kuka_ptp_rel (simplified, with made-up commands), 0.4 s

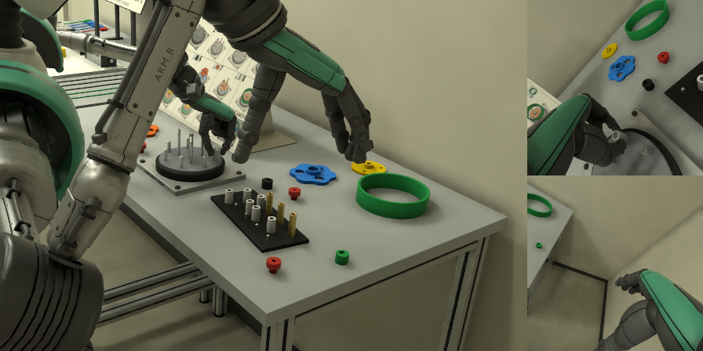R joints 20 81 45 116 92 -111 21, 342 -415 1213, 0 0 -100, 100 0 0, 96, tips 15 -12 123, 21 106 124, 4 106 125, -13 107 122, -28 104 102. L joints 54 83 -54 128 52 -64 54, 466 302 910, 0 2 -100, -100 -6 0, 4, tips 15 -33 124, 16 -59 126, 7 -45 62, -10 -43 56, -22 -41 51. Torso joints 236. Base. Camera 88 -1000 1469, 32 85 -41, 94 -32 7

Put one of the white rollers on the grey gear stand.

L: PTP_REL {A1 -0.01, A2 0.07, A3 0.00, A4 0.03, A5 0.02, A6 0.06, A7 0.01}
L: GRIP(11.9)
L: SET_thumb({thumb_x -1.4, thumb_y 12.0, thumb_z 1.2})
L: SET_index({index_x -0.9, index_y -13.6, index_z 1.8})
L: SET_middle({middle_x 0.0, middle_y 0.5, middle_z 2.0})
L: SET_ring({ring_x 0.1, ring_y 1.2, ring_z 2.1})
L: SET_little({little_x -0.2, little_y 0.5, little_z 1.0})
